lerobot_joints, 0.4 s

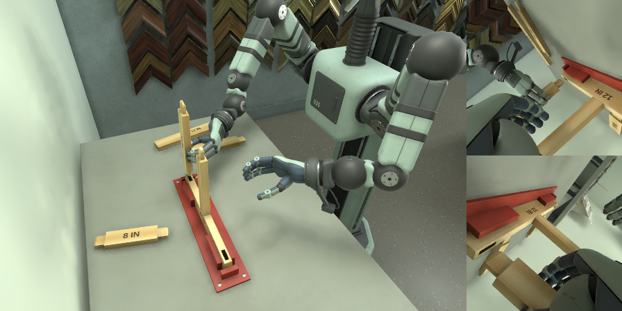R joints 140 -11 22 104 -15 40 -101, 606 63 130, 97 -2 -24, 2 100 -3, 34, tips 12 15 104, 17 62 105, 3 62 105, -11 62 102. L joints 155 22 -35 126 -71 4 -149, 511 259 153, 96 -1 -27, 2 100 4, 57, tips 12 -4 104, 17 -74 105, 4 -74 105, -10 -74 102. Torso joints 569. Base. Camera 754 688 637, -31 -71 -63, -92 39 1
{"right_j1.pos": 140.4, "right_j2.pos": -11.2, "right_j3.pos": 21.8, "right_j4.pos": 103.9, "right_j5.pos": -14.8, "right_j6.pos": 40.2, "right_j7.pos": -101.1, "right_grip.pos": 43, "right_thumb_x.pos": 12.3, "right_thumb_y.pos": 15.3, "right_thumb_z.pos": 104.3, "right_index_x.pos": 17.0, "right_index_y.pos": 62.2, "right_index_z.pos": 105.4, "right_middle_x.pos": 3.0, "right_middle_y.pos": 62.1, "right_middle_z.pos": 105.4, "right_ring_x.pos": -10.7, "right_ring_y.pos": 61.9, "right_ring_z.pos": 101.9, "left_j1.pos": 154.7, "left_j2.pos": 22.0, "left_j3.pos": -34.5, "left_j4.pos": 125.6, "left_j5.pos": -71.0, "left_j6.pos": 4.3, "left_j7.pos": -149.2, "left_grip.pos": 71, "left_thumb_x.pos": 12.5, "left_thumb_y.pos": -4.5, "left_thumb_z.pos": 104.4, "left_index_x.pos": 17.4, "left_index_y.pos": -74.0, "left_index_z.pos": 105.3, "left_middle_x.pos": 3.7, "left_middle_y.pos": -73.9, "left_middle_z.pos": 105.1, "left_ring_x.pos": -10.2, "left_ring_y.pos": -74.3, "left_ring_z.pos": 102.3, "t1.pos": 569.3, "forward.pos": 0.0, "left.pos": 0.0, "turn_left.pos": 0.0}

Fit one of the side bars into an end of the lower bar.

{"right_j1.pos": 138.0, "right_j2.pos": -9.1, "right_j3.pos": 24.3, "right_j4.pos": 103.0, "right_j5.pos": -13.4, "right_j6.pos": 39.3, "right_j7.pos": -104.0, "right_grip.pos": 25, "right_thumb_x.pos": 12.2, "right_thumb_y.pos": 41.1, "right_thumb_z.pos": 96.6, "right_index_x.pos": 16.8, "right_index_y.pos": 47.6, "right_index_z.pos": 102.2, "right_middle_x.pos": 3.4, "right_middle_y.pos": 53.6, "right_middle_z.pos": 103.1, "right_ring_x.pos": -10.4, "right_ring_y.pos": 59.4, "right_ring_z.pos": 101.3, "left_j1.pos": 154.8, "left_j2.pos": 22.0, "left_j3.pos": -34.5, "left_j4.pos": 125.6, "left_j5.pos": -71.0, "left_j6.pos": 4.3, "left_j7.pos": -149.2, "left_grip.pos": 71, "left_thumb_x.pos": 13.0, "left_thumb_y.pos": -4.3, "left_thumb_z.pos": 104.4, "left_index_x.pos": 17.4, "left_index_y.pos": -74.4, "left_index_z.pos": 105.3, "left_middle_x.pos": 3.7, "left_middle_y.pos": -74.1, "left_middle_z.pos": 105.1, "left_ring_x.pos": -10.2, "left_ring_y.pos": -74.5, "left_ring_z.pos": 102.3, "t1.pos": 569.1, "forward.pos": 0.0, "left.pos": 0.0, "turn_left.pos": 0.0}
